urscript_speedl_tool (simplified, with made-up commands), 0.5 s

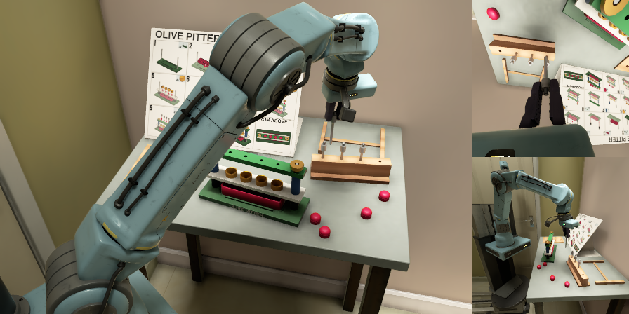R 190 527 812, -5 98 18, -97 -1 -24, 13. Base. Camera 736, -2 62 79, 100 3 0

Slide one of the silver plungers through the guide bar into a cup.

speedl(in_tool([-0.041, 0.232, -0.014, -0.18, -0.02, -0.91]), a=5)
rq_move(223)
set_base([0.000, 0.000, 0.000])
